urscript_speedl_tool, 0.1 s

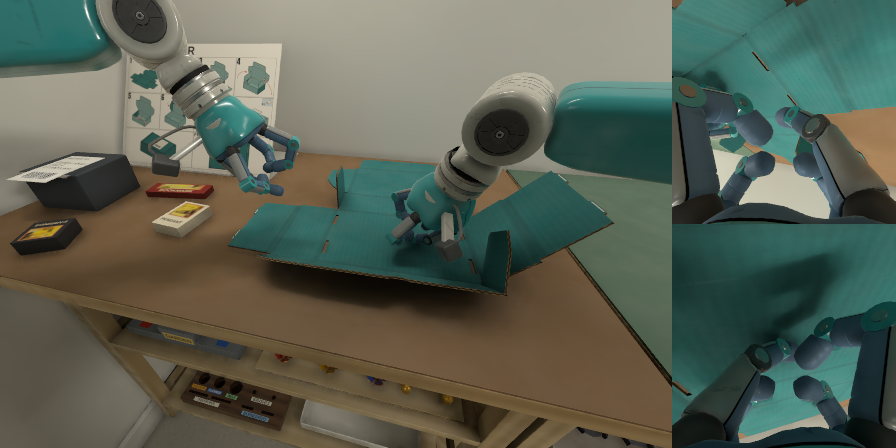R 119 253 329, -21 92 33, -50 -39 77, 0, tips 0 9 118, 19 0 91, 0 20 91, -19 0 91. L -84 167 339, 52 86 2, -86 52 -1, 6, tips 0 0 123, 19 0 91, 0 -19 91, -20 0 91. Base. Head 13 34. Camera 258, 0 56 83, 100 0 0

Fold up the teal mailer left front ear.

speedl(in_tool([0.000, 0.000, 0.000, 0.00, 0.00, 0.00]), a=5) # right
rq_move(170) # right
set_thumb([0.000, 0.000, 0.000]) # right
set_index([0.000, 0.000, 0.000]) # right
set_middle([0.000, 0.000, 0.000]) # right
set_ring([0.000, 0.000, 0.000]) # right
speedl(in_tool([0.146, 0.138, 0.010, 0.33, -0.22, -0.37]), a=5) # left
rq_move(242) # left
set_thumb([0.000, 0.000, 0.000]) # left
set_index([0.000, 0.000, 0.000]) # left
set_middle([0.000, 0.000, 0.000]) # left
set_ring([0.000, 0.000, 0.000]) # left
set_base([0.000, 0.000, 0.00])
set_head([0.00, 0.00])
